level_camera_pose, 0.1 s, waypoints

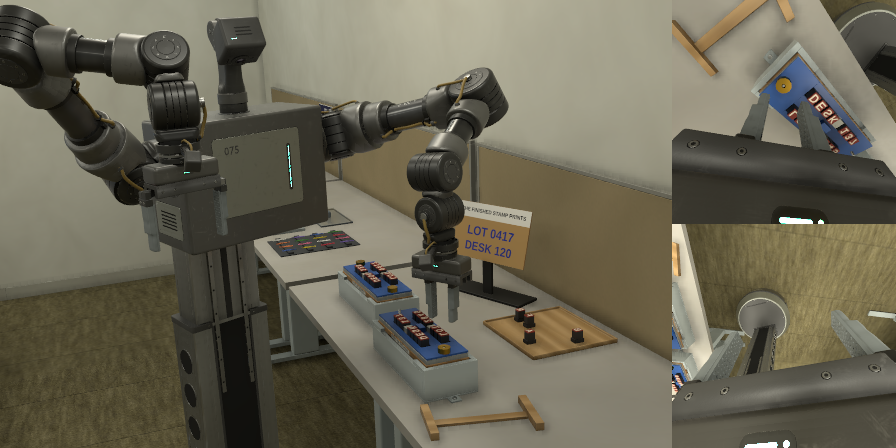R -257 321 1198, 0 100 0, -79 0 -61, 110. L 176 579 1441, 0 100 0, -77 0 63, 36. Base. Camera 750, -2 26 97, 100 6 0
R436580549500600500421500439110 L544645610500600500423500563036 B500500500

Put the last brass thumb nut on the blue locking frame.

L544644610500600500422500563036
